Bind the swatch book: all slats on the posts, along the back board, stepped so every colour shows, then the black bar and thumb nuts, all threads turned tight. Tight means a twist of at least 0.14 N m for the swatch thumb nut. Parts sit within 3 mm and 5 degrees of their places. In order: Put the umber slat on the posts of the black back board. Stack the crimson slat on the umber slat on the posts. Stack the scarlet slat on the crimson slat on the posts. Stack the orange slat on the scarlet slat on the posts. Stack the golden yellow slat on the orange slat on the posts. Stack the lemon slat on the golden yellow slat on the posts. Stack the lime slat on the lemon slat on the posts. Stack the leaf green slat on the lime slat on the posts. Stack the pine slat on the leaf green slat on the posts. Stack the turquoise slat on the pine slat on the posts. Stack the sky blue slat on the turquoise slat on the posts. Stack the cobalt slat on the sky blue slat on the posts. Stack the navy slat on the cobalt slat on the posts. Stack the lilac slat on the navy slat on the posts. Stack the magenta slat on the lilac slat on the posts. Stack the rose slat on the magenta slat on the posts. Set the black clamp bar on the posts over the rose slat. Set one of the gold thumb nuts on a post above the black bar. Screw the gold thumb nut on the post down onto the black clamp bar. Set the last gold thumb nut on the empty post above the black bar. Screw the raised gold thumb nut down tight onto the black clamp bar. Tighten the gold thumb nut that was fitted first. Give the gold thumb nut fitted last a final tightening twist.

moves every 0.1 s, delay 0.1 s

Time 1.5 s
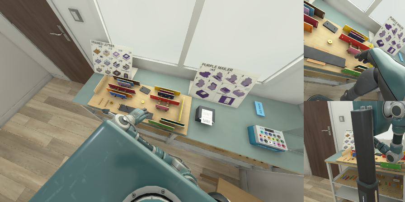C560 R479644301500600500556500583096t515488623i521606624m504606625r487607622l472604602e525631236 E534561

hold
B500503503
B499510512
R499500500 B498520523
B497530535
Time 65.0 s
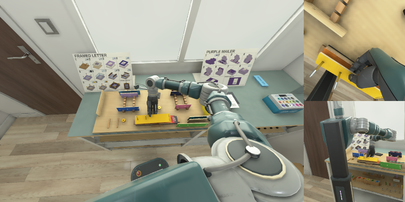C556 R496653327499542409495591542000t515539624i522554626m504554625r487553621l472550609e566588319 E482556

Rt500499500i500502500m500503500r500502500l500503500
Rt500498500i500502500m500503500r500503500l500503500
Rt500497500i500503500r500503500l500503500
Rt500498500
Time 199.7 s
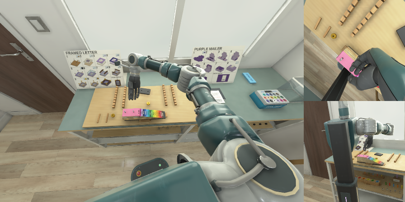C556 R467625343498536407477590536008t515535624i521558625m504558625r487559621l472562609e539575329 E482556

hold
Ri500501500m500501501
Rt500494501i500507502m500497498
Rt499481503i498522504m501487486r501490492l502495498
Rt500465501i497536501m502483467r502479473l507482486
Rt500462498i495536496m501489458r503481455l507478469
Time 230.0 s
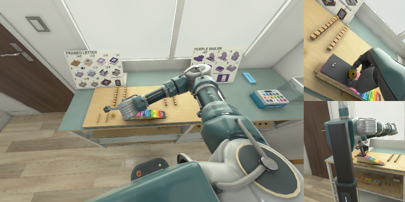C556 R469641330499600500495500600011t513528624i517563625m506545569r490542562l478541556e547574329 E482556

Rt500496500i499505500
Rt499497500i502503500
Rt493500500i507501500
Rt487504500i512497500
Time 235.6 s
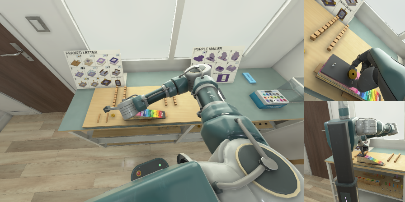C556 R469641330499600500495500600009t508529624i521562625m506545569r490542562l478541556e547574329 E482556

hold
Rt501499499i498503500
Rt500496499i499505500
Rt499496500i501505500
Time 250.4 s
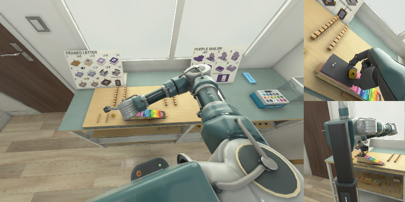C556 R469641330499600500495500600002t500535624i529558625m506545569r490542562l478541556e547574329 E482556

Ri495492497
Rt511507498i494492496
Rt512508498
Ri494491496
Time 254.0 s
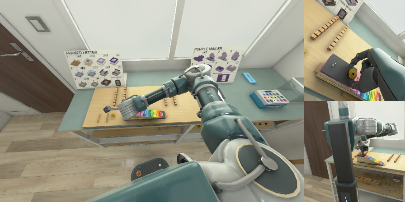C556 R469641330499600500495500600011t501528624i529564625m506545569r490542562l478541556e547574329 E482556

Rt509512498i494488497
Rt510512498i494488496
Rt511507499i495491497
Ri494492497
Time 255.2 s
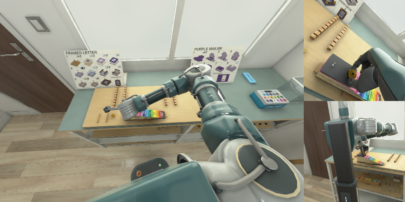C556 R469641330499600500495500600010t513529624i517563625m506545569r490542562l478541556e547574329 E482556

Rt500496500i499505500
Rt499496500i501504500
Rt494498500i506502500
Rt488502500i511498500
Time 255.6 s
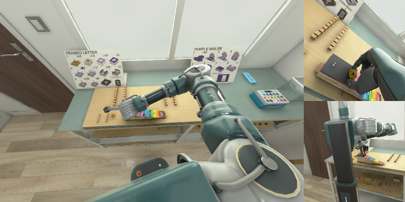C556 R469641330499600500494500600016t514525624i516568625m506545569r490542562l478541556e547574329 E482556

Rt486507500i513494500
Rt490508500i509492500
Rt498509499i502492499
Rt507511499i496489498
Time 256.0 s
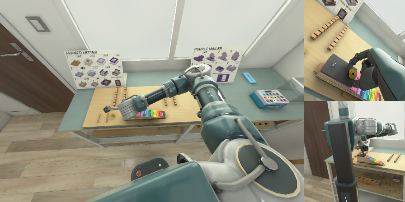C556 R469641330499600500495500600007t499531624i531561625m506545569r490542562l478541556e547574329 E482556

Rt510512498i493488496
Rt511507499i494491497
hold
Rt511507499i495492497
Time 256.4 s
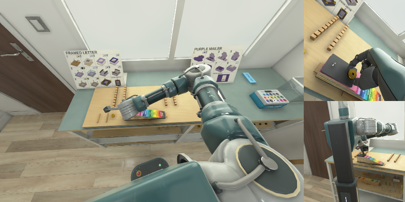C556 R469641330499600500495500600002t501534624i527559625m506545569r490542562l478541556e547574329 E482556

Rt512508498i495492496
Rt512509498i494491496
Rt512509497i494490496
Rt512511497i494490496
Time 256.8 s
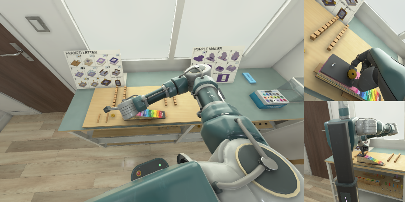C556 R469641330499600500495500600007t506531624i523562625m506545569r490542562l478541556e547574329 E482556

Rt511512496
Rt509513496i498488496
Rt503499500i498501500
Rt501496500i499504500
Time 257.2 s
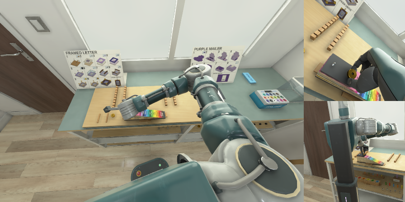C556 R469641330499600500495500600011t514529624i516564625m506545569r490542562l478541556e547574329 E482556

Rt500496500i499505500
R499500499t497498499i504503499
Rt490501500i509499500
Rt486505500i513495500
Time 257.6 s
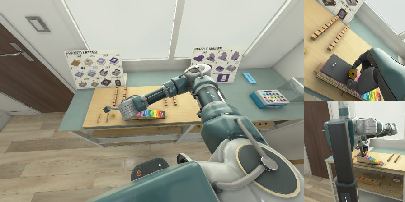C556 R469641330499600500495500600017t512525624i518568625m506545569r490542562l478541556e547574329 E482556

Rt487507500i511493500
Rt495508499i505492499
Rt504510499i498490498
Rt509512499i494488497
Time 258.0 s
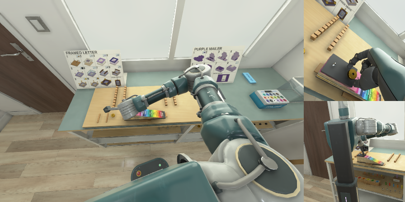C556 R469641330499600500495500600004t499533624i530560625m506545569r490542562l478541556e547574329 E482556

Rt511508500i494491498
hold
Rt511508499i495492497
Rt511508498i495492496
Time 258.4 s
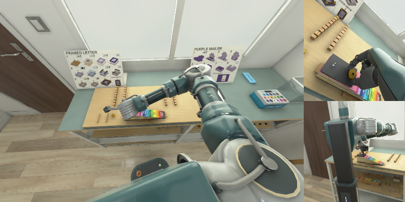C556 R469641330499600500495500600003t502533624i527559625m506545569r490542562l478541556e547574329 E482556

Rt512509497i494491496
Rt512509497i494491496
Rt512511497i494490496
Rt512512496i495489496
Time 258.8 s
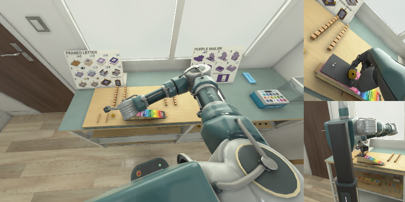C556 R469641330499600500495500600009t507530624i522562625m506545569r490542562l478541556e547574329 E482556

hold
Rt504500499i497501499
Rt501498500i498503500
Rt500496500i499505500
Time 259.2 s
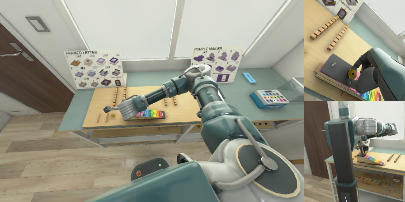C556 R469641330499600500495500600012t514527624i516565625m506545569r490542562l478541556e547574329 E482556

Rt499497500i502503500
Rt493499500i507501500
Rt487504500i512497500
Rt486507500i513493500
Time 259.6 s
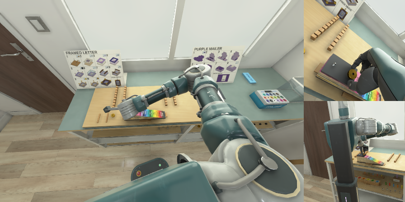C556 R469641330499600500495500600017t509525624i520568625m506545569r490542562l478541556e547574329 E482556

Rt492508500i508492500
Rt501509499i501491499
Rt508512499i495489497
Rt510512498i493488496
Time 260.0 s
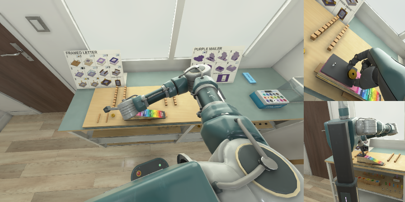C556 R469641330499600500495500600002t500534624i530558625m506545569r490542562l478541556e547574329 E482556

Rt510508499i494491497
Rt510507499i495492497
Rt511507498i495492496
Rt511508498i494492496
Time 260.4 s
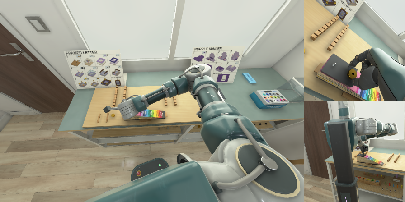C556 R469641330499600500495500600003t503533624i527559625m506545569r490542562l478541556e547574329 E482556

Rt512509497i494492496
Rt512510497i494491496
Rt512512496i495490496
Ri496489496
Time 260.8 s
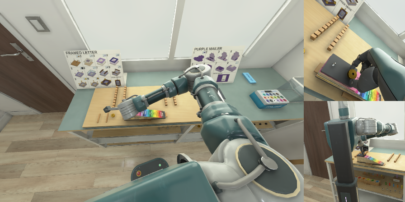C556 R469641330499600500495500600009t508529624i520563625m506545569r490542562l478541556e547574329 E482556

Rt509513496
Rt503499500i498502500
Rt501496499i499505500
Rt500496500
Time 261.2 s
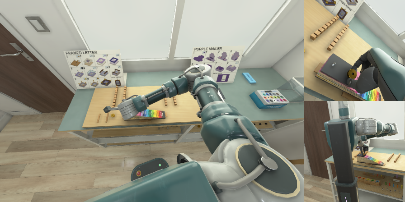C556 R469641330499600500495500600013t514527624i516565625m506545569r490542562l478541556e547574329 E482556

Rt495498500i504502500
Rt489502500i510498500
Rt486506500i514494500
Rt488508500i511493500
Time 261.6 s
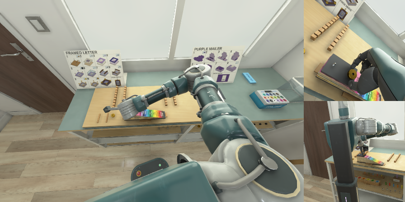C556 R469641330499600500495500600015t506526624i523567625m506545569r490542562l478541556e547574329 E482556

Rt496509500i503492500
Rt505511499i497490498
Rt510512498i493488496
Rt511507499i494491497
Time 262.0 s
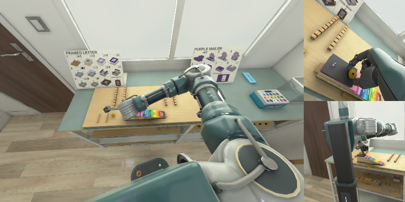C556 R469641330499600500495500600001t500535624i529558625m506545569r490542562l478541556e547574329 E482556

Rt511507499
Ri495492497
Rt511508498i495492496
Rt512509498i494492496
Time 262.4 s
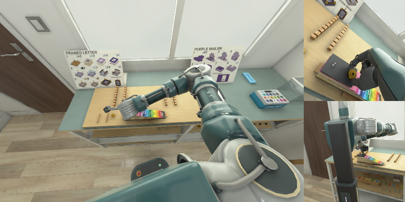C556 R469641330499600500495500600004t503533624i526559625m506545569r490542562l478541556e547574329 E482556

Rt512509497i494491496
Rt512511496i494490496
Rt512512496
Ri497489496
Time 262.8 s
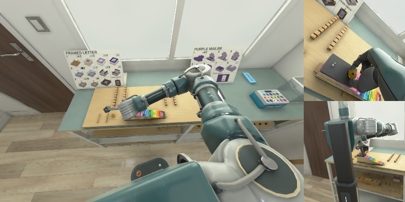C556 R469641330499600500495500600010t510529624i519563625m506545569r490542562l478541556e547574329 E482556

Rt504500500i497501500
Rt502497500i498504500
Rt501496500i500504500
Rt498497500i503503500
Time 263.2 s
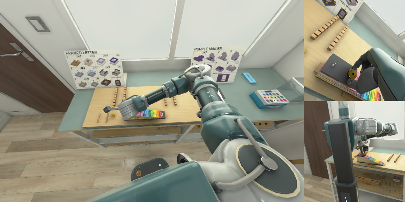C556 R469641330499600500494500600014t514526624i515566625m506545569r490542562l478541556e547574329 E482556

R500500499t492500500i509500500
Rt487504500i513496500
Rt487508500i513493500
Rt493508499i506492499
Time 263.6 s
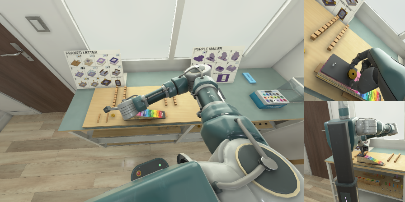C556 R469641330499600500495500600013t503527624i527565625m506545569r490542562l478541556e547574329 E482556

Rt502510499i499491498
Rt508512499i493488497
Rt509512499i493489497
Rt511507499i495492497
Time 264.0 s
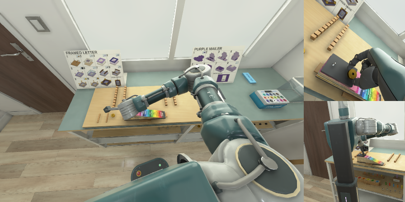C556 R469641330499600500495500600001t501535624i528558625m506545569r490542562l478541556e547574329 E482556

hold
Rt511507498i495492496
Rt512508498i494492497
Rt512509497i493491496
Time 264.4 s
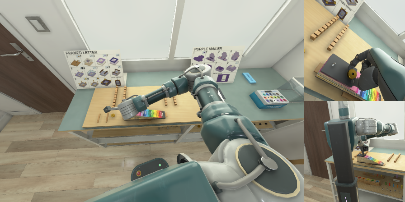C556 R469641330499600500495500600005t504533624i526560625m506545569r490542562l478541556e547574329 E482556

Rt512510497i494491496
Rt511512496i495490496
Rt510513496i496489496
hold
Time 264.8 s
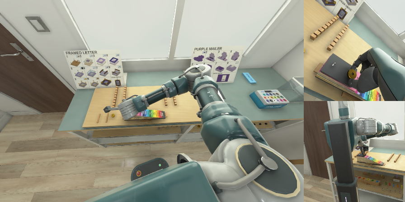C556 R469641330499600500495500600010t511529624i518563625m506545569r490542562l478541556e547574329 E482556

Rt503498500i499502500
Rt501496499i500505500
Rt499496499i501504500
Rt494499500i506502500
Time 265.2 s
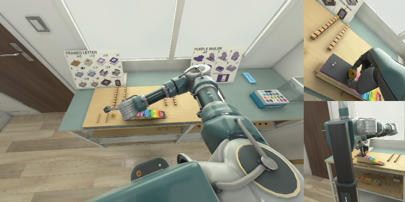C556 R469641330499600500494500600015t514526624i516567625m506545569r490542562l478541556e547574329 E482556

Rt488503500i511498500
Rt486507500i513494500
Rt490508500i509492500
Rt498509500i502492499
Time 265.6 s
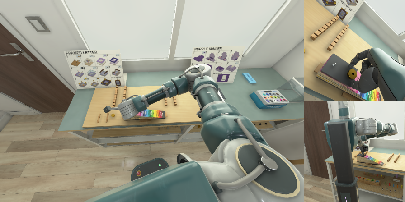C556 R469641330499600500495500600010t500529624i529564625m506545569r490542562l478541556e547574329 E482556

Rt507511500i496489498
Rt510512499i493488497
Rt511507499i495491497
Ri495492497
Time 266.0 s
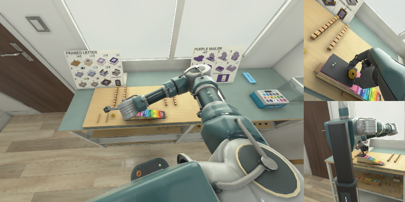C556 R469641330499600500495500600001t501535624i528558625m506545569r490542562l478541556e547574329 E482556

Rt511507498i495492496
Rt511507498i494492496
Rt512508497i494492496
Rt512509497i494491496
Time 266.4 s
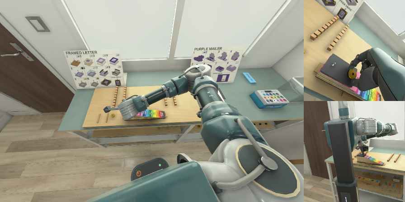C556 R469641330499600500495500600006t504532624i525560625m506545569r490542562l478541556e547574329 E482556

Rt512511497i494490496
Rt512511497
Rt512512497i497489497
Rt508511497i499490497
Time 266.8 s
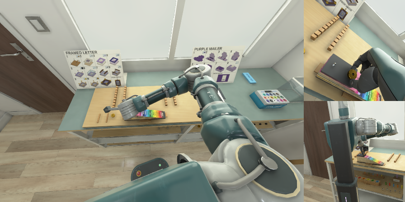C556 R469641330499600500494500600009t508529624i518563625m506545569r490542562l478541556e547574329 E482556

Rt507504499i499497499
Rt506496500i499504500
Rt506495500i499505500
hold
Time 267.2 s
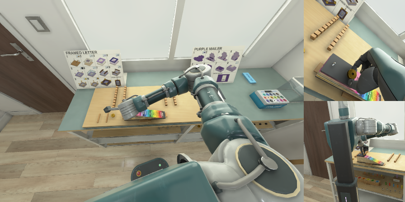C556 R469641330499600500494500600014t512527624i516566625m506545569r490542562l478541556e547574329 E482556

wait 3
Rm500500501
Rt501500501m500500502r500499503l500499502
Rm500500502r500498504l500498503
R499499499t500498501i499503500m500500502
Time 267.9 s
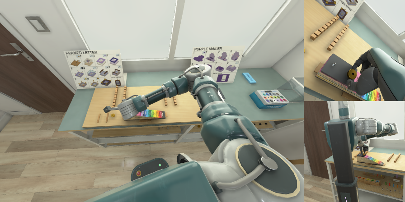C556 R469641330499600500495500600018t515524624i515569625m506545570r490541562l478540557e547574329 E482556

R499496499t500498500m500500502r500500502
R499490499i500502500l501500501
R499480499e502488503
R495474499t500499500i500501500m500499501e497485504
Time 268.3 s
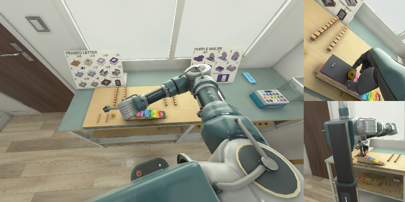C556 R468639330499600500495500600021t515522624i515571625m506545572r490540566l478539559e547573329 E482556

R475480499t500499500e477492504
R453491499m500499501e456498503
R440497500500499499500
R439499500m500500501
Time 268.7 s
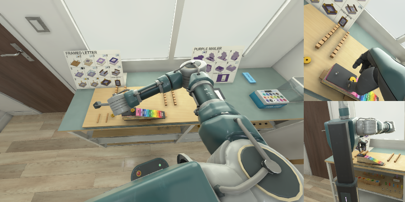C556 R458632330499600500495500600022t515521624i515572625m506544573r490541566l479539560e537569331 E482556

R445504500
R454511500e457507489
R469522499e471509490
R483533499
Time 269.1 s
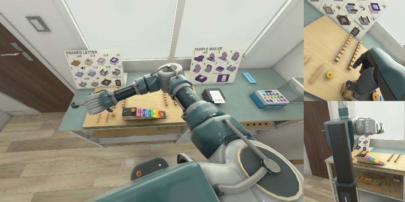C556 R436634331500600500494500600022t515521624i515573625m506544574r490541566l479539560e516572327 E482556

R492539500
R495537500
R497528499
R498517498
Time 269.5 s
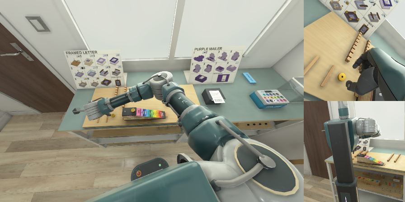C556 R430649331500600500494500600022t515521624i515573625m506544574r490541566l479539560e511580323 E482556

R499508499
hold
hold
hold
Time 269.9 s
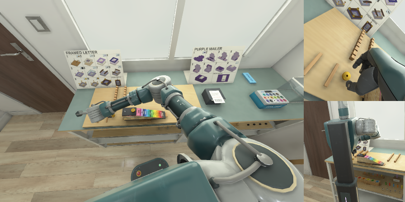C556 R430653331499600500494500600022t515521624i515573625m506544574r490541566l479539560e510582321 E482556

R500503499
R500508499e499501499
R500511499500500501500
R499512500
R500512500
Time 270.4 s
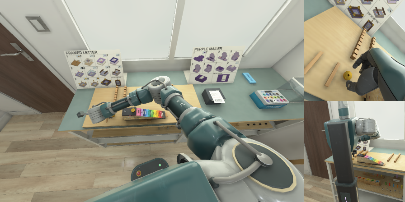C556 R430656331499600500494500600022t515521624i515573625m506544574r490541566l479539560e510583321 E482556

R500510499
R500508499
R499506499
R499503499
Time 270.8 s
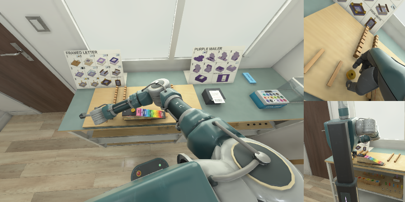C556 R430661331499600500494500600022t515521624i515573625m506544574r490541566l479539560e509586320 E482556

hold
hold
Rt500506500i500495500
Rt500511500i500489500
Rt500511500i500488500
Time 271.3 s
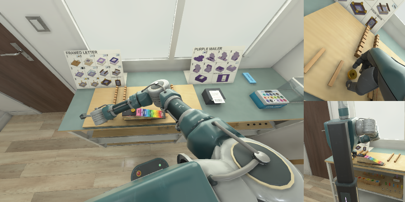C556 R429662331499600500494500600020t515523624i515571625m506544574r490541566l479539560e509586319 E482556

Rt500504499i500495499m500500499r500500499l500500499
Rt501508497i502493497m500500497r500500497l500500498
Rt501512496i502489496l501500497
Rm500500497r500500497
